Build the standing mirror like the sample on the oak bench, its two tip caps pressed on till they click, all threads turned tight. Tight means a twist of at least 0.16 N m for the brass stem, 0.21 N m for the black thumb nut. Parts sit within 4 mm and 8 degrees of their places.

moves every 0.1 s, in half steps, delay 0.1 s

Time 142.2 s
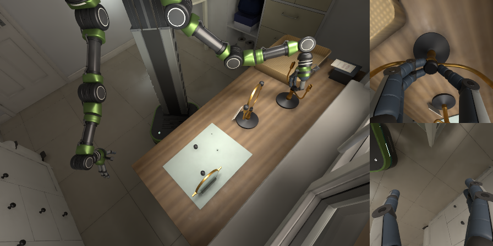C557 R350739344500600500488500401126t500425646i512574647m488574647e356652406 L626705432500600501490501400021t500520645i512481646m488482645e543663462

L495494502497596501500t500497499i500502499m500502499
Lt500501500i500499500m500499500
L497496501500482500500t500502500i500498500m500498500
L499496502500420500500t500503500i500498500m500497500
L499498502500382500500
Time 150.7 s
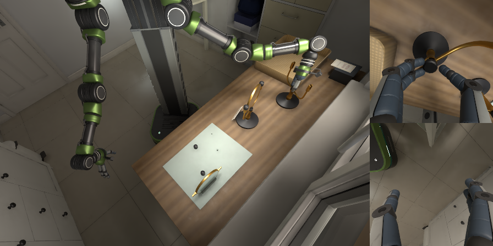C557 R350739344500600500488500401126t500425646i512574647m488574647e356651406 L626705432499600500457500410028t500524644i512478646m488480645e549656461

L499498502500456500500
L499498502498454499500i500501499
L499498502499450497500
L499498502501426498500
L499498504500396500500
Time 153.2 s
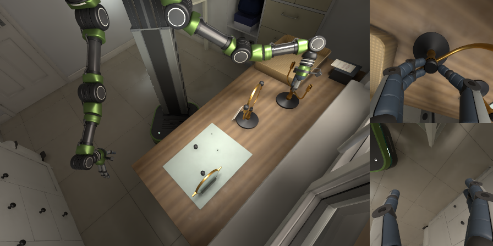C557 R350739344500600500489500401126t500425646i512574647m488574647e356651406 L626705432500600501460501408025t500523644i512480646m488481646e549656461

L497498501497412501500i500499500
L497496501498426499500t500499500
L497498501498446499500t500499500
L499498502500454500500
L499498502500456500500
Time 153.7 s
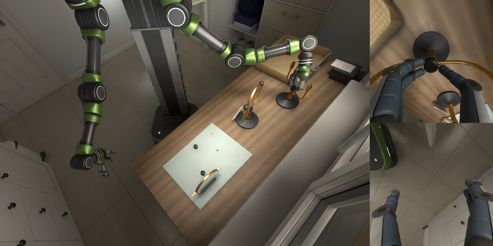C557 R350739344500600500488500401126t500425646i512574647m488574647e356651406 L626705432499600500506500400026t500523644i512479646m488480645e541665463

L499498502501456498500
L499498502501456498500i500498500m500498500
L499498502501456498500t500501500m500497500
L499496502500456500500t500502501i500498500m500497501
L499498504500454500500i500498500
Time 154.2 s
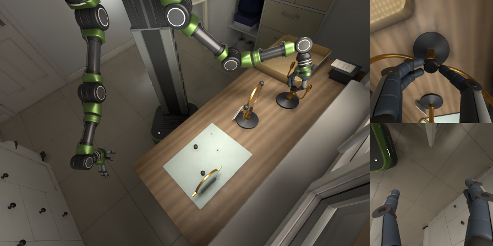C557 R350739344500600500488500401126t500425646i512574647m488574647e356651406 L626705432500600500538500408029t500524644i512477646m488478646e537669462

L499498504500454500500t500502501m500498501
L497498503500450500500m500499500
L497498501500426500500
L499498502501404498500t500497500i500503500m500503500
L499498502501414498500t500497499i500502500
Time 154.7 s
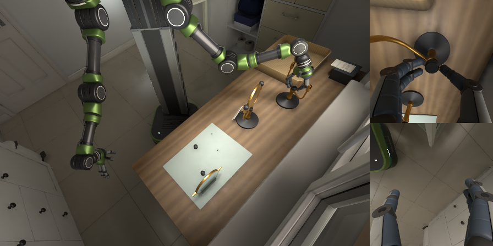C557 R350739344500600500488500401126t500425646i512574647m488574647e356651406 L626705433499600500577501436031t500525645i512476646m488476646e532673461

L499496502499444497500t500497500
L499498502501482498500t500501500i500504500m500504500
L499498504500510500500
L497498501500552500500t500499500i500499500m500499500
L497498501500590500500t500494498i500502499m500503499
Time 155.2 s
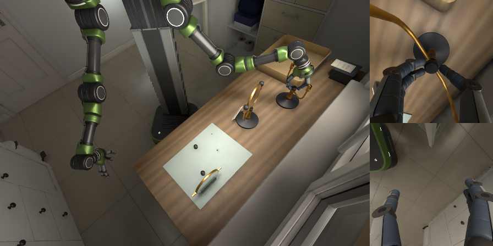C557 R350739344500600500488500401126t500425646i512574647m488574647e356652407 L626705433500600500585500447027t500524645i512480646m488481646e531674460

L497498501500618500500t500488497i500506498m500507498
L497498501500628500500t500484495i500510497m500511497
L497496503497630501500
L497496503497632501500t500486495i500509497m500509497
L497496503497632501500
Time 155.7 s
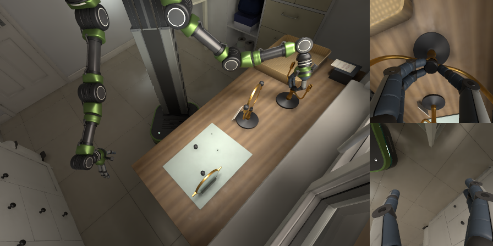C557 R350739344500600500488500401126t500425646i512574647m488574647e356652406 L626705432500600501510501400020t500520644i512482645m488483646e541666462

L495496502497626501500t500490497i500507498m500507498
L496496501497594501500t500497499i500502499m500502499
Lt500501500i500499500m500499500
L497496501500480500500t500502500i500498500m500498500
L497496501500426500500t500503500i500498500m500497500
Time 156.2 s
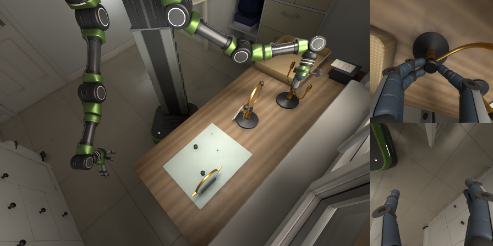C557 R350739344500600500489500401126t500425646i512574647m488574647e356651406 L626705432500600500454500411024t500521645i512479646m488481646e549656461

L497496501500412500500m500498500
L497496501498426499500
L499498502498444499500
L499500502500452500500
L499500502500456500500i500499500m500497500
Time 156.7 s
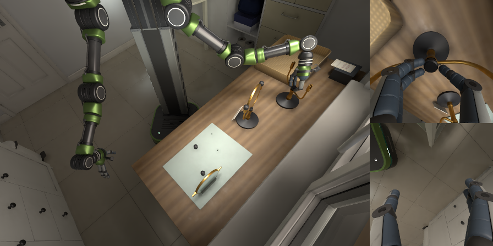C557 R350739344500600500488500401126t500425646i512574647m488574647e356651406 L626705432499600500506500400028t500523645i512478646m488479646e541665463

L499496502500456500500t500501500
L499498502500456500500t500502501i500498501
L499496502500456500500
L499498502501456498500
L499498504501456498500m500499500
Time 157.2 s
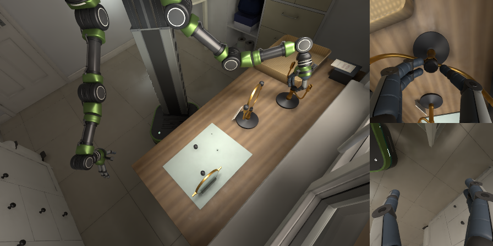C557 R350739344500600500488500401126t500425646i512574647m488574647e356651406 L626705432499600500539500408032t500525646i512476647m488476646e537669462

L499498504501456498500
L497498503500450500500
L499498502500426500500
L499498502500404500500t500498500i500502500m500502500
L499498502501414498500t500496499i500503499
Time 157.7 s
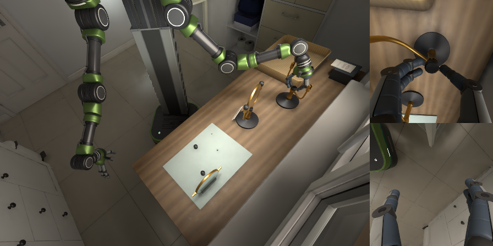C557 R350739344500600500488500401126t500425646i512574647m488574647e356651406 L626705433499600500576501436032t500525646i512476647m488476646e532673461

L499496502499442497500t500498500i500502500
Lt500495498i500504499m500503499
Lt500491497i500506498m500506498
L497498501500498500500t500500501i500499500m500500501
Lt500502501m500498501
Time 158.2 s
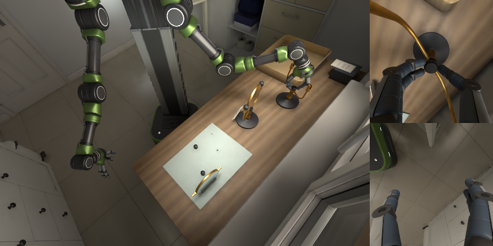C557 R350739344500600500488500401126t500425646i512574647m488574647e356652406 L626705432500600499590499457024t500521645i512481645m488481645e530675459

L497498503i500497501
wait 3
L499500504
hold
hold
L499496502502508501500t500499500
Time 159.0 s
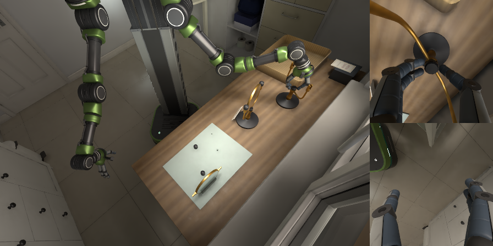C557 R350739344500600500488500401126t500425646i512574647m488574647e356652406 L626705433500600499590500457029t500524646i512478646m488478646e530675460

L500496500502520501500t500495498i500503499m500503499
L498496499502556501500t500490497i500507498m500507498
L497498501500592500500t500485495i500511497m500511497
L495498502498618499500
L495498502498628499500t500486495i500508498m500508498
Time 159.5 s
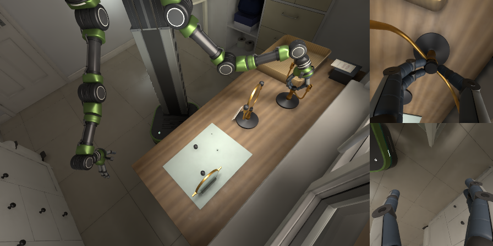C557 R350739344500600500489500401126t500425646i512574647m488574647e356652406 L626705433500600501570501428021t500520644i512482645m488482645e534672461

L495498502498630499500i500508498
L496496501497632501500
L495496502497632501500
L495496502497626501500t500490497i500507498m500506498
L495496502497594501500t500497499i500502499m500502499
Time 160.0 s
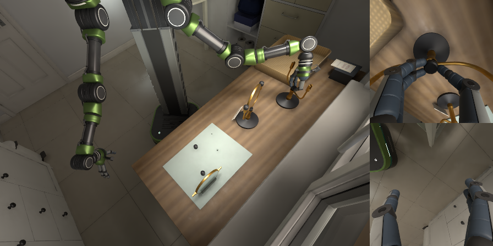C557 R350739344500600500488500401126t500425646i512574647m488574647e356651406 L626705432501600501480501402020t500520644i512482646m488482646e546660462

Lt500501500i500499500m500499500
L497498501499480502500t500502500i500498500m500498500
L497498501502422501500t500503500i500498500m500498500
L499498502500382500500
L499496502500368500500
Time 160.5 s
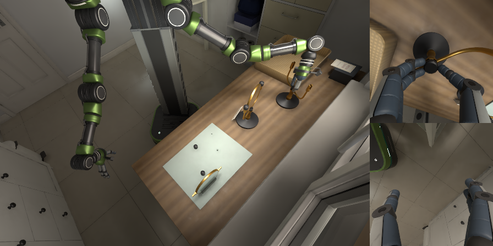C557 R350739344500600500489500401126t500425646i512574647m488574647e356652406 L626705433500600501476501403026t500523645i512479646m488480646e544662462

L499498502498364499500
L497498501498366499500
L497498501499366497500t500499500
L499496502501372498500t500502501i500499501m500498501
L500496500501404498500t500498500i500502500m500501500
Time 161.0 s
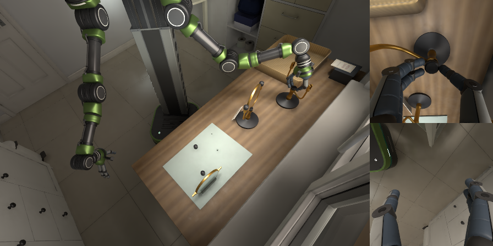C557 R350739344500600500488500401126t500425646i512574647m488574647e356651406 L626705433499600500569501428028t500524645i512479646m488479646e532673461

L500496500501442498500t500493498i500505499m500505499
L499500502501480498500t500487496i500509497m500509497
L497500503500510500500t500487496i500510497m500510497
L497498503500552500500t500488496i500510497m500509497
L497498503499592502500m500509498
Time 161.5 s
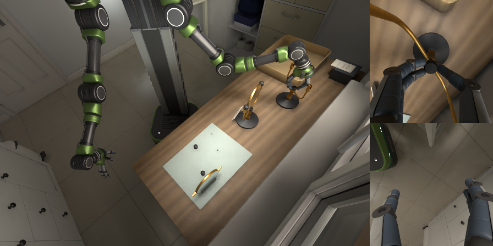C557 R350739344500600500488500401126t500425646i512574647m488574647e356652406 L626705432500600501585500447020t500520644i512482645m488483645e531674460

L497498503500618500500t500488496
L497498503498630499500m500508498
L495498502498632499500
L496498501497632501500
L497498501497632501500
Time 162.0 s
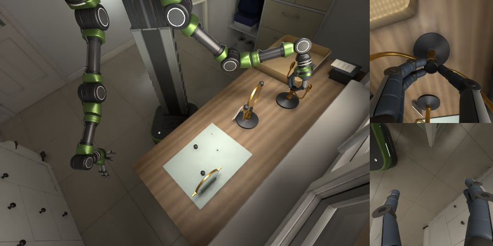C557 R350739344500600500488500401126t500425646i512574647m488574647e356652406 L626705432501600501519501402020t500520644i512482645m488483645e540666462

L496498501497626501500t500491497i500507498m500506498
L496496501497594501500t500497499i500502499m500502499
Lt500501500i500499500m500499500
L497498501499482502500t500502500i500498500m500498500
L499498502500422500500t500503500m500498500
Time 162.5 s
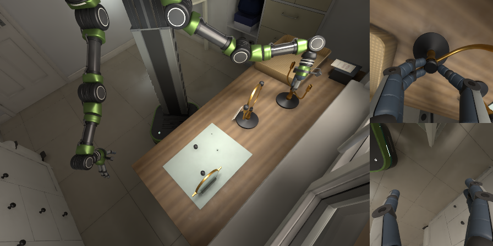C557 R350739344500600500489500401126t500425646i512574647m488574647e356651406 L626705432500600500452500412023t500521644i512480646m488481646e549656461

L499498504500382500500i500499500
L499496502500372500500
L497496501498394499500
L498498499498424499500
L499498502498446499500i500498500m500497500
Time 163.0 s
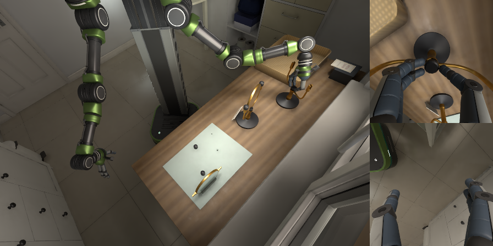C557 R350739344500600500488500401126t500425646i512574647m488574647e356651406 L626705433500600500527500404027t500524644i512479646m488480646e538669462

L499498502500454500500t500500501
L499498502501456498500t500501501i500497501m500497501
L497498501501450498500t500502501i500499501
L499498504500426500500t500501501i500499501
L499498504500404500500t500498500i500502500m500502500
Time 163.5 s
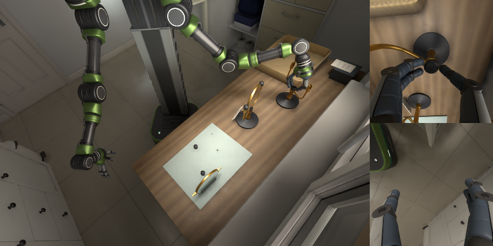C557 R350739344500600500488500401126t500425646i512574647m488574647e356651406 L626705432500600500560500420031t500525645i512476647m488476647e533672461

L499498502500414500500t500496499i500503499m500503499
L500498500501444498500t500497500i500504500m500503500
L499498502501480498500t500501500i500501500m500501500
L497498503500510500500t500497499i500503499m500503499
L497498503500552500500t500490497i500508498m500508498
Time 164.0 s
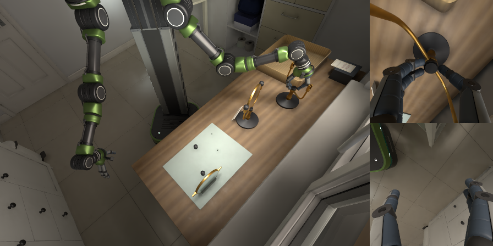C557 R350739344500600500488500401126t500425646i512574647m488574647e356652406 L626705433500600500589500454026t500523645i512480646m488479646e530674460

L497498501500592500500t500485495i500511497m500511497
L497498501500618500500
L496496501498630499500t500486495i500509497
L496496501497632501500
L496496501497632501500
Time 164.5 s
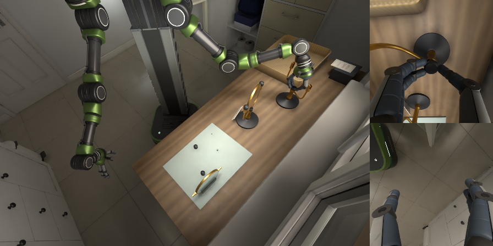C557 R350739344500600500488500401126t500425646i512574647m488574647e356652406 L626705433500600501538501407021t500521644i512482646m488483645e538668462

L495496502497632501500
L495496502497624501500t500490497i500507498m500506498
L495496502497594501500t500497499i500503499m500502499
Lt500501500i500499500m500499500
L497496501500480500500t500502500i500498500m500498500
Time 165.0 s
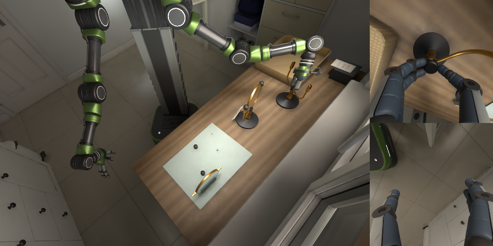C557 R350739344500600500488500401126t500425646i512574647m488574647e356651406 L626705433500600500452500412023t500521645i512481646m488482646e549656461

L497496501500420500500t500503500i500498500m500498500
L499498502500382500500
L499498502500368500500t500501500m500499500
L499498502498366499500i500499500m500498500
L500498500499364497500t500499500i500498500
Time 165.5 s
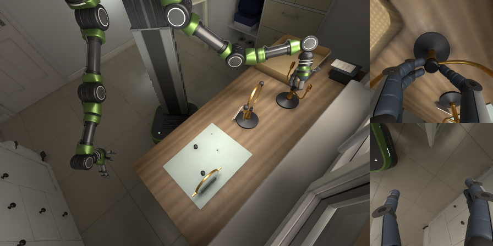C557 R350739344500600500488500401126t500425646i512574647m488574647e356651406 L626705433499600501516501401027t500524645i512479646m488480646e539668462

L499498502499364497500m500498500
L499496502501372498500t500501501i500500501m500499501
L497496501499404497500t500498500i500503500m500502500
L500496500499442497500t500493498i500507498m500506499
L497498501500474500500t500488496i500510497m500510497
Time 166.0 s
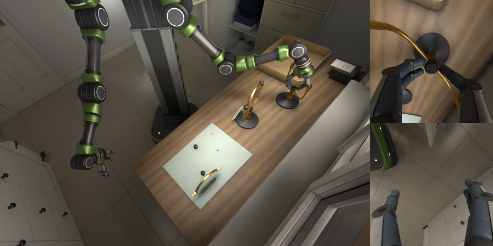C557 R350739344500600500488500401126t500425646i512574647m488574647e356652406 L626705433500600500587500451027t500523645i512479647m488479646e530674460

L499498502t500501501i500498501m500498501
L497498503500498500500i500496501
Lt500503502i500495501m500495502
Li500497500m500498500
Lt500496500i500503500m500503500
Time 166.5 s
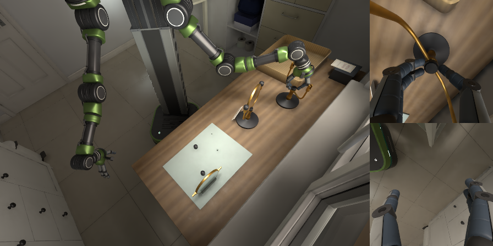C557 R350739344500600500488500401126t500425646i512574647m488574647e356652406 L626705433500600500590500457029t500524646i512478647m488478647e530675459

L500498500500506500500t500495498i500504499m500504499
L500498500500520500500t500490497i500507498m500507498
L497498501500554500500t500486495i500510497m500510497
L495496502500592500500t500486495i500510497m500510497
L495496502499618502500t500486495i500511497m500510497
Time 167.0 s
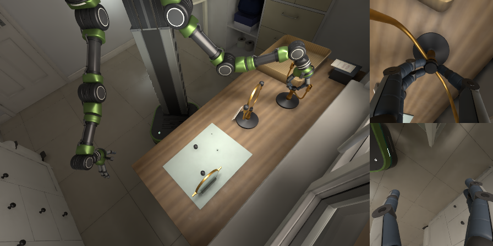C557 R350739344500600500489500401126t500425646i512574647m488574647e356652406 L626705432500600501581500441021t500520645i512482646m488482646e532673461

L496496501497628501500i500509497
L495496502497630501500t500487495m500508497
L495496502497632501500t500488496i500508498m500507498
L495496502497632501500t500489496i500507498m500506498
L496494501497626501500t500492498i500505499m500505499
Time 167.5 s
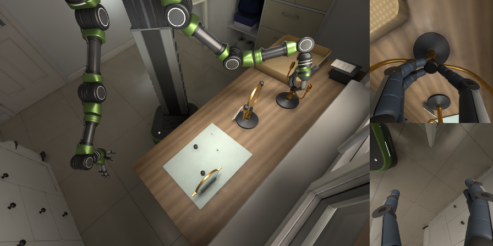C557 R350739344500600500488500401126t500425646i512574647m488574647e356651406 L626706432500600501500501400021t500520645i512482646m488483646e543663462

L496494501497594501500t500497499i500502499m500502499
Lt500501500i500500499m500500499
L497496501500480500500t500502500i500499500m500499500
L499496502500426500500t500504500i500498500m500498500
L497498501500412500500i500498500m500497500
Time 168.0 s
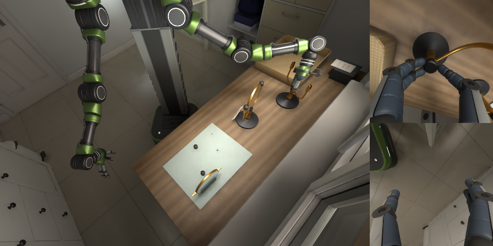C557 R350739344500600500489500401126t500425646i512574647m488574647e356651406 L626705432500600500460500408025t500522645i512479646m488480646e547659462

L497498501498426499500t500502500
L499498502498444499500m500499500
L499498502500452500500
L499498502500456500500i500499500m500498500
L497498501500456500500t500501500i500498500
